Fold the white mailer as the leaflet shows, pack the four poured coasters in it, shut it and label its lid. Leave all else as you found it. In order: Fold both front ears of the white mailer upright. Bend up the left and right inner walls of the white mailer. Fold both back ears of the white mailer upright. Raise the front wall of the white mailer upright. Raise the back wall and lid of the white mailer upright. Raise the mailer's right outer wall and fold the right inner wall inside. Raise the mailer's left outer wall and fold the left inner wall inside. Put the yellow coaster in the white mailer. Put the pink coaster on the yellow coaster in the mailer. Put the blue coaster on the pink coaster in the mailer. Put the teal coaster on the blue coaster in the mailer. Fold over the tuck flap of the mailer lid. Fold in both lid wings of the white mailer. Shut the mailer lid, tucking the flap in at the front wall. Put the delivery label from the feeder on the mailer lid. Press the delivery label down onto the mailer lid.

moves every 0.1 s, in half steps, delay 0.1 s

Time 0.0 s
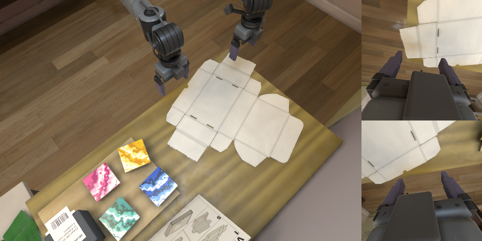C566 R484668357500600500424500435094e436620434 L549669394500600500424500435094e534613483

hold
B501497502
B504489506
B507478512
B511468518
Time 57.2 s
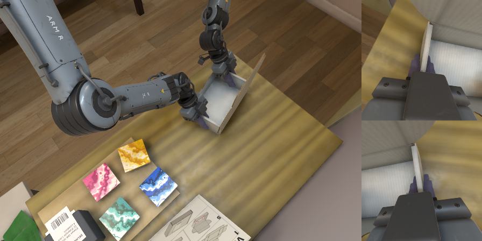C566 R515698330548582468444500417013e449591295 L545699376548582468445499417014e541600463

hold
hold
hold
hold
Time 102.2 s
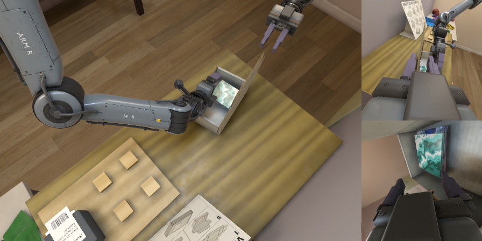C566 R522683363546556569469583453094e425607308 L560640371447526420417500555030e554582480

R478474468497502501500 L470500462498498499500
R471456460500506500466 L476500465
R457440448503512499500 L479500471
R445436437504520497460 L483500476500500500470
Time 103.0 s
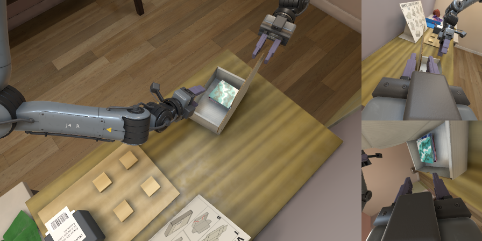C566 R504666343559554559462584461047e396595298 L553640360447526419416501555028e552586476

R460506461505520496500 L499500502
hold
hold
hold
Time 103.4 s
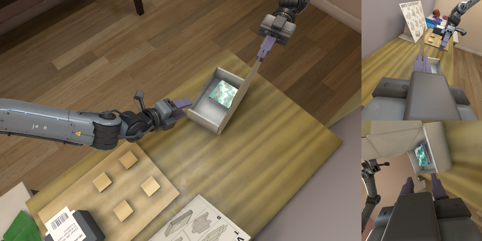C566 R496667334569550551459586470046e384589298 L553640360447526419416501555002e552586476

hold
hold
R501494489485482490479 L494504503491498486500
R505488478471462478500 L486508509482498470500
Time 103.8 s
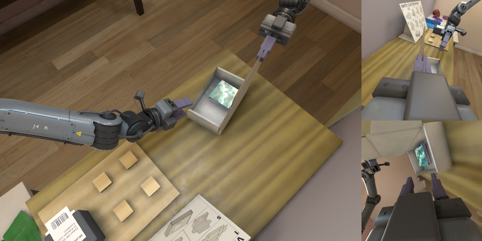C566 R496667334569550552461586468046e384589298 L552640360448526419416502555002e552586476

R507486470464456474500 L476512517470500453500
R504488471464456474500 L466516523460500438500
R503486472464456474500 L465522524454498428500e472504553
R504486471464456474500 L468528522450498422500
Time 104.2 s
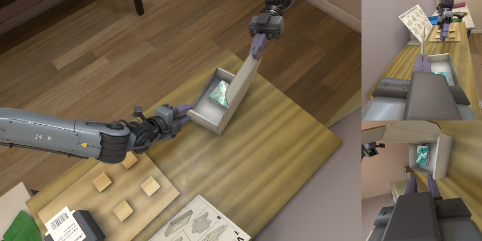C566 R497664328561553559493578438024e391586291 L547641364457523412426546548002e547587485

R506486471464454474500 L475532518450500422500
R506488471464454474500 L478536516450500422500
R506488471464456474500 L485538510450500422500
R504488471464456474500 L489540508450500419500
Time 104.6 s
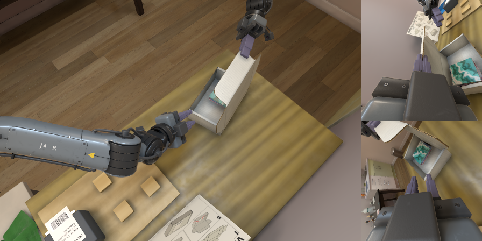C566 R499661321551559563531556423025e398582285 L541646367468509406469593520002e542589492

R505488469463456476500 L495542504450500419500
R505486469464456474500 L501540498450500419500
R505488473466456473500 L507538495450500422500
R505490478467456472500 L511534492455498427500
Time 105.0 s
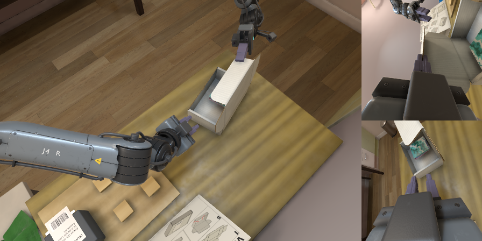C566 R499658315542567561565525428025e403577281 L541653368468491406529594481002e538596484

R508488484468454470500 L511528492464498440500
R506490488470454471500 L510518494475500462500
R509490491472454467500 L505506498502500501500
R507492495475454466500 L500492500525500538500
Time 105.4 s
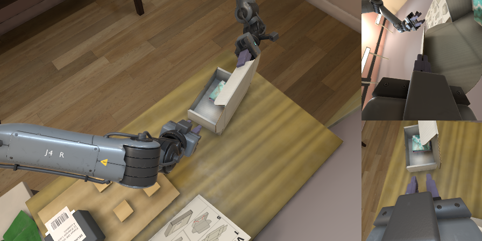C566 R501656311537572558588493453025e407574278 L543657366463481409560570461002e537602472

R505492498474454468500 L499482502543500565500
R507490495475454466500 L502474501553500580500
R507490495475454466500 L505468498557500586500
R507492495473454466500 L508468497552500581522
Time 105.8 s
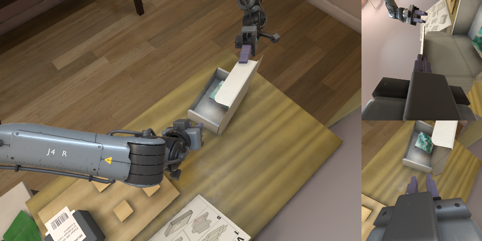C566 R503654310535574557593464490025e410572277 L543652366469495405517598489002e539597482

R507492495473454466500 L505480498532500551500
R505492494476458469500 L502494501511500517500
R504494497485474481500 L500500500
hold
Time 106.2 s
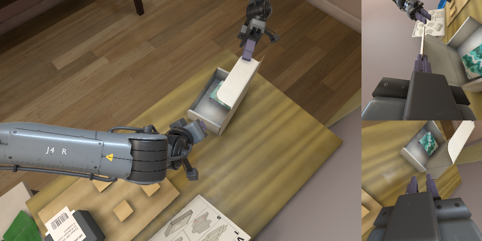C566 R504652309535576554580445524025e411570276 L544648366469504405486599509002e541592488

R500500500
hold
hold
hold
R507500499489476487500 L519498528503500504500
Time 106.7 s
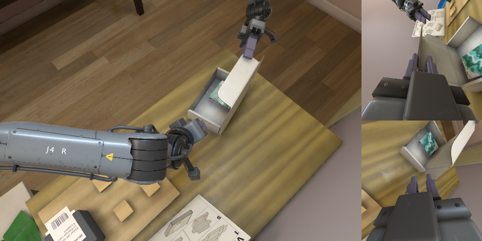C566 R504652309536576554578444528025e411569275 L544648366469504405486599509024e541592488

R515500501478454473500 L537496555506502505500
R521502504476446467500 L539498554505510491500
R517502502476444467500 L525500534501520471500
R517500498475444466500 L518502514499530454500
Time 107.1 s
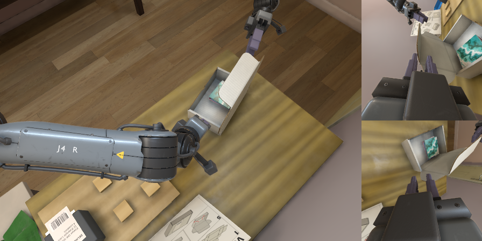C566 R507652310533578554552438559025e415569275 L551648375464509407491599513024e543587492

R518500500475444466500 L512504506497536444500
R517502502476446467500 L512506504498538440500
R517502502476446467500 L512508504498538440500
R517500502476444467500e525488495 L512506504498540440500
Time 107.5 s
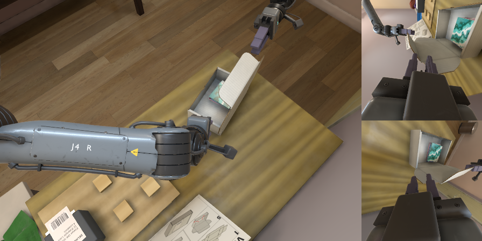C566 R511652310530580552506444582025e421568274 L554649377448526418535593508024e554578485

R518500500475444466500e525486495 L514506503498540438500
R519500499475446466500 L514508503497538437500
R518502500476446467500 L515508506498538440500
R518502500476444467500 L518508505498538440500e526448471
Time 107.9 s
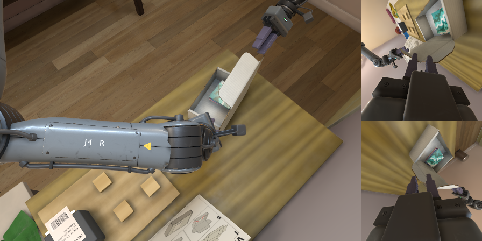C566 R515652310529582550458464583025e426566274 L557651378444550434573568490024e563566478

R518500500475444466500 L520506501496538439500e526446471
R518500500476446467500 L519508503498538440500e518452478
R515502501479450471500 L521506504498538440500
R512500499485470481500 L521504502498538440500
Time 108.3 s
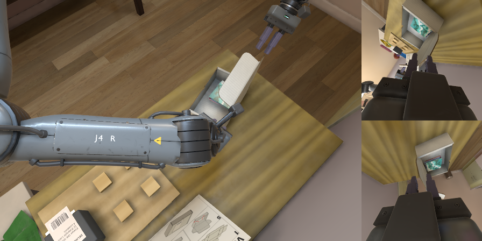C566 R519653310529583547422493562025e430565273 L561652378455572447589529464024e568555472

R503500499495488493500 L520504501497534444500
L512504502500522466500
R500500500500500500500 L506502501500508487500
hold
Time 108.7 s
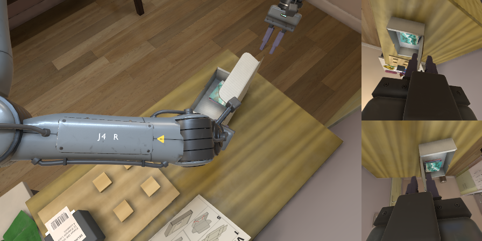C566 R520653310530584546416500554025e431564273 L565653379471584454584499446024e569549470

hold
hold
R507516508 L494516490
R511532517 L488532480
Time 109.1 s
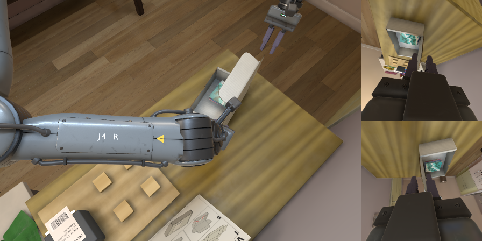C566 R520653310530584546416500554025e431564273 L565653379471584454584499446024e569549470

R513540523498502499500 L484538478
R513536518 L488534480
R510520512 L493522487
R503506504
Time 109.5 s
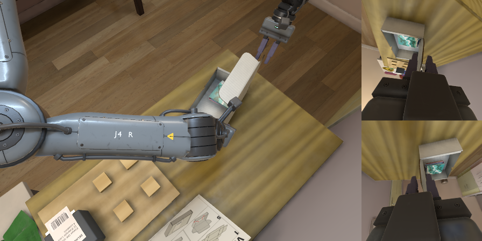C566 R523661314530584545416501555025e435568276 L562661374471584454584499446024e569554464

hold
R500500500500500500476 L499500502498500499476
hold
R500500500
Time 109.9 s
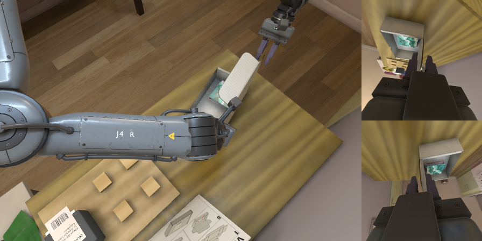C566 R523661314531584545416501555025e435569276 L562661374472584453584498446024e569554464

hold
hold
hold
hold
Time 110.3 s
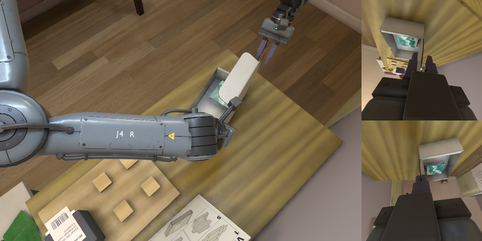C566 R523661314530584545416501555002e435569276 L562661374472584453584498446024e569554464

hold
hold
hold
hold
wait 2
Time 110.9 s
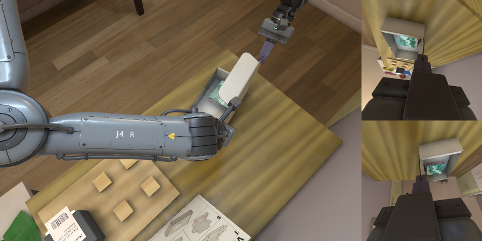C566 R523661314530584545416501555002e435569276 L562661374471584453584499446002e569554464

hold
L504500497
hold
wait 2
R496500503500514500500 L492500503500474500500
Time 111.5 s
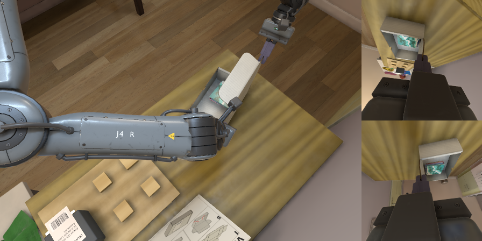C566 R523661314531584545416501555002e435569276 L562661374471584453584499446002e569554464

R492500507500530500500 L483502507500446500500
R486500513502540501500 L468502510500422500500
R488500514503544499500 L463502506499404502500e480534546
R490500515501548498500 L462502498499394502500
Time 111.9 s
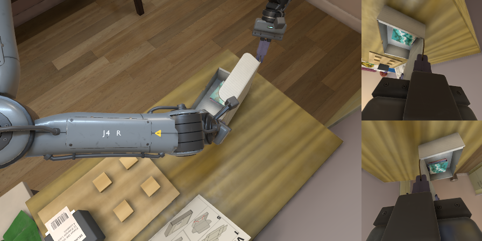C566 R521661315539584538428501570002e428570276 L559661375490584446598498479002e567558473

R493500514501550498500 L462502491499390502500
R494500515503548499500 L465502484499394502500
R495500513503546499500 L468504479499400502500
R498500512503540499500 L478504477499414502500
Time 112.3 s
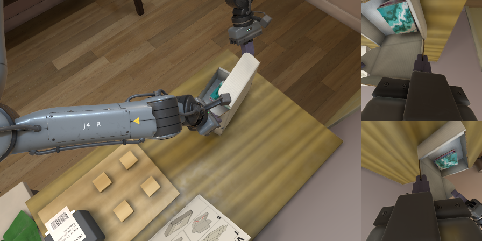C566 R519661318549584525454501589002e420573277 L552661374528583452587499548002e563571471

R499500511501534498500 L483502477497430501500
R501500512500530500500 L489500478497438501500
R501500512502530501500 L491500475497432501500
R500500513503536499500 L495500470497416501500
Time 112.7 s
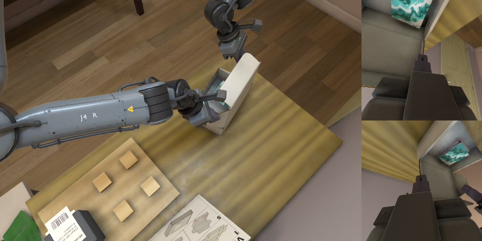C566 R519661321555583508484501599002e418577279 L548661369552583479538500593002e545597459

R501500516503542499500 L494502472497420501500
R501500523503540499500 L504502488500448500500
R500500534501536498500 L513502505505478498500
R498502535501542498500 L512502515508518497500
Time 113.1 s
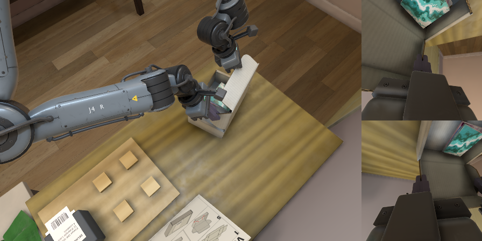C566 R519661322554584490518500598002e420583282 L545661364555584499496504600003e526610449

R501500532501552498500 L512502520506550497500
R508500524501558498500 L509500523504564497500
R515500519503560499500 L509500523503568499500e626396548
R516502517503562499500 L510502523503570499500e626372552
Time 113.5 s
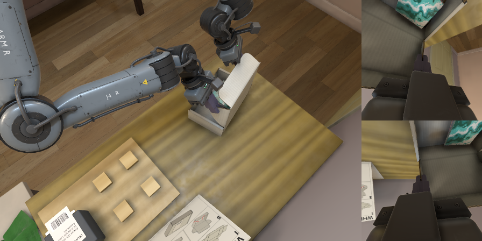C566 R520661328548583470553500585002e425593290 L547661368554583484527501596002e538602456

R518500518503564499500 L511502526500570500500e604366552
R521500516503568499500 L513502523500566500500e571388546
R522500514503570499500 L513502518500560500500
R514500507502552501500 L510502512500546500500
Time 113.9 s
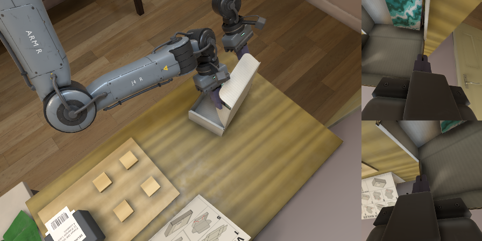C566 R524661331529583452587499550002e435604306 L550661372540583461571500571002e560576467

L495502509500534500500
R495502484498486504500 L488502505500524500500
R482502475497438505500 L487502504500518500500
R474502473496406503500 L492502503500510500500
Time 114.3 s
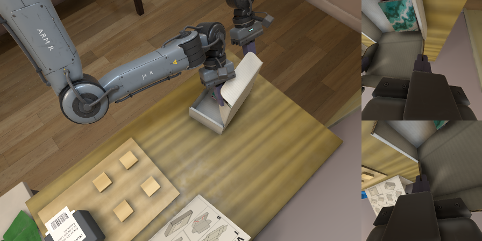C566 R525661332525583450591498542002e437606308 L553661374529583452586500551002e563569472

R475500471497394501500 L497502501500502500500
R478500468499392502500e446388393
R483500468499394502518 L498502499502500501518
R488500480499428502500
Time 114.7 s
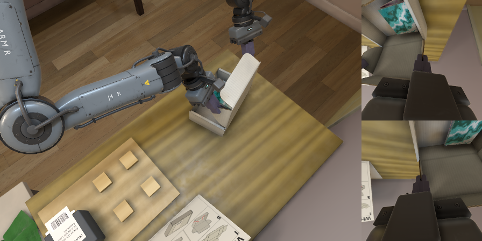C566 R520661326552583479538500593002e424587286 L552661374527583451588499547002e563568473

hold
R497500505502496501500
hold
hold
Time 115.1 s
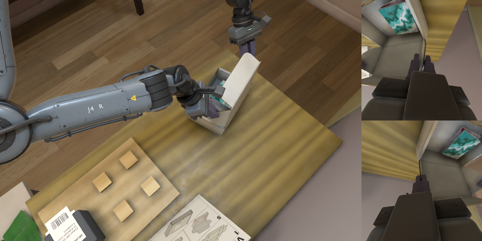C566 R519661324556583496507500600009e420579280 L552661374527583451588499547020e563568472

hold
hold
R485476499 L494474515
R475454496503502499540 L495454527498498504540
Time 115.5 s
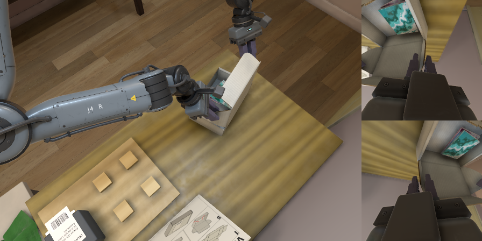C566 R518661323555583496507500600020e420579280 L552661374527583451588499547020e563568472

R485460485521508507540 L510460523498492521540
R501478471541514517540 L530478511500484543540
R514488456552520525540 L546486506501480559540
R515492454558522531540 L548490503501478566540
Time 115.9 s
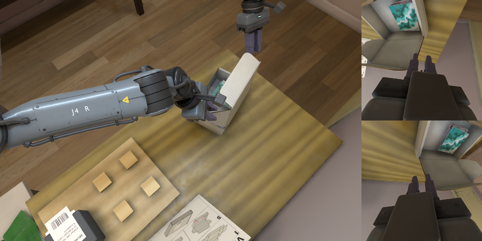C566 R516653319549586509515481597020e417574277 L555653379512587452582518554022e564562479

R519490460558522528540 L545492501502478564540
R519488467551520527540 L537490494503480558540
R522490484542518524540 L523490487505482546536
R526492502528514519540 L508490477507484533500e511500458
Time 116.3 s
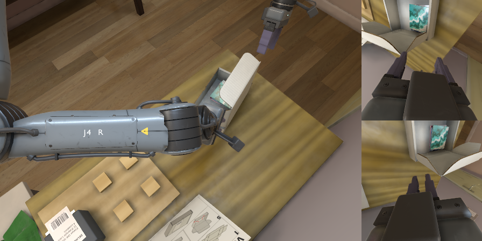C566 R520651311535586538537450578027e424571276 L564651378479586453556550566080e565559478

R525496525510510516540 L487494464510490516500e511498454
R531496541495508513540 L475496457512494502500
R531496552490506511534 L466498453513494496500
R529498556488504510500 L461500450514496491500
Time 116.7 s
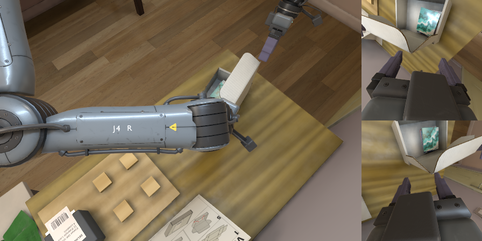C566 R526650317528587541549450571070e434573278 L561650370474587458546549574094e567559468

R522510548486504509500 L465508459511496492500
R515522537490504506500 L473520470510496494500
R507526522 L484526487
R502524505 L494524495500498500500
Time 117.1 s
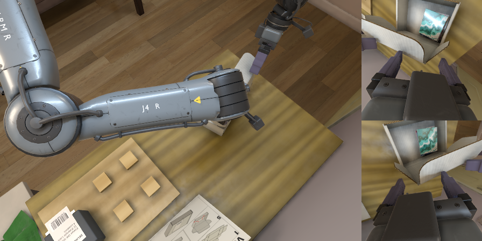C566 R531653327524591534554459573094e444576282 L554653362480591465546541579094e568561456

R497522505511506492500 L493524501487494507500
R494520512523512483500 L486522502476488512500
R487524520531516476500 L476526503466484518500
R485526524536520469500 L471528503458482521500
